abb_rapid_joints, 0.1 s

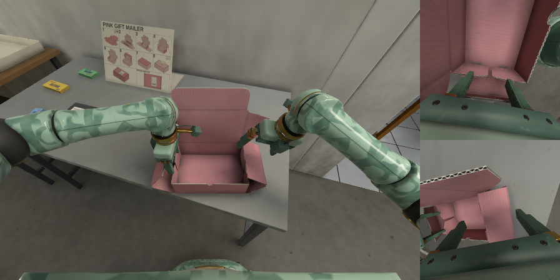R joints 45 41 -43 119 94 -108 93, 449 -148 926, 21 33 -92, 1 -94 -34, 110. L joints 77 33 -89 104 104 -103 9, 440 122 870, -1 0 -100, -100 8 1, 71. Torso joints 328. Base. Head 0 52. Camera 143 0 1357, 62 0 -79, 0 -100 0
T_ROB_R: MoveAbsJ [45.2,40.7,-43.3,119.5,94.4,-108.1,92.8], vmax, fine, tool0;
T_ROB_R: g_MoveTo 109.7;
T_ROB_L: MoveAbsJ [77.3,32.7,-88.6,104.1,103.8,-103.0,9.4], vmax, fine, tool0;
T_ROB_L: g_MoveTo 70.6;
Set_torso [327.7];
Set_base [0.0,0.0,0.0];
Set_head [0.0,52.0];

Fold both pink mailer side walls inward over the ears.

T_ROB_R: MoveAbsJ [40.8,39.6,-42.8,117.5,86.8,-103.5,88.9], vmax, fine, tool0;
T_ROB_L: MoveAbsJ [76.5,32.3,-88.8,102.8,103.4,-102.6,8.5], vmax, fine, tool0;
T_ROB_L: g_MoveTo 71.8;
